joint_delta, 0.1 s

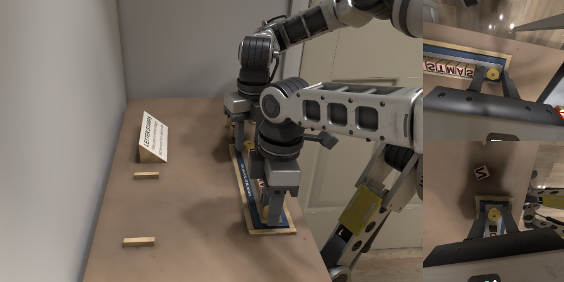R joints 21 57 -33 128 -119 102 148, 322 -262 30, 0 0 -100, -99 15 0, 36. L joints 86 2 -105 83 -92 75 -125, 412 -56 31, 0 0 -100, 44 90 0, 36. Torso joints 387. Base. Camera 751 329 468, -42 -75 -51, -88 48 2

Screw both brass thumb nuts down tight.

R517502511511523522508500 L515504511510512513502500 B500500500
